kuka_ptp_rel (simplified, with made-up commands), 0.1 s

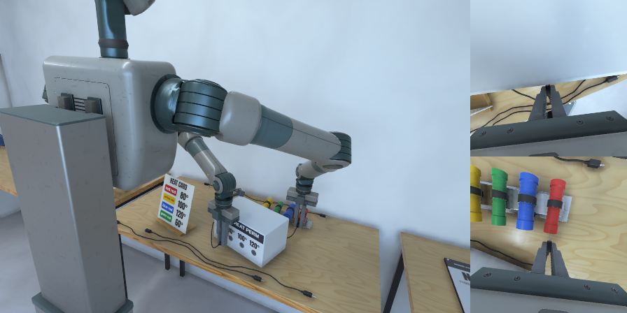R joints 69 41 -106 67 -95 56 -150, 653 -382 57, 0 0 -100, 2 -100 0, 11. L joints 68 -9 -121 93 -115 66 -83, 367 -146 56, 0 0 -100, -27 -96 0, 11. Torso joints 923. Base. Camera -420 -574 739, 84 42 -33, 46 -89 5

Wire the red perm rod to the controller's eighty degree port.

R: PTP_REL {A1 -0.03, A2 -0.31, A3 0.18, A4 -0.73, A5 0.36, A6 0.13, A7 -0.31}
R: GRIP(0.3)
L: PTP_REL {A1 0.05, A2 -0.07, A3 0.12, A4 -0.65, A5 0.47, A6 -0.13, A7 -0.68}
L: GRIP(0.2)
